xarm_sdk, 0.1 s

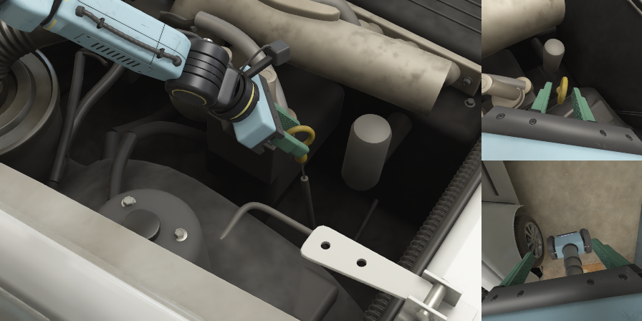R 422 6 1098, 0 0 -100, 0 -100 0, 110. L 334 809 813, 49 45 -75, 73 -68 7, 39. Camera 652 181 1736, -32 49 -82, 82 57 2
right.set_servo_cartesian([421.8, 5.6, 1098.4, -180.0, 0.0, 0.0])
right.set_gripper_position(850)
left.set_servo_cartesian([333.7, 809.4, 813.1, 174.8, -41.0, 50.6])
left.set_gripper_position(301)

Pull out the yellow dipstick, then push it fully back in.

right.set_servo_cartesian([421.8, 5.7, 1098.3, -180.0, 0.0, 0.0])
left.set_servo_cartesian([333.5, 809.5, 813.2, 174.8, -41.1, 50.7])
left.set_gripper_position(47)
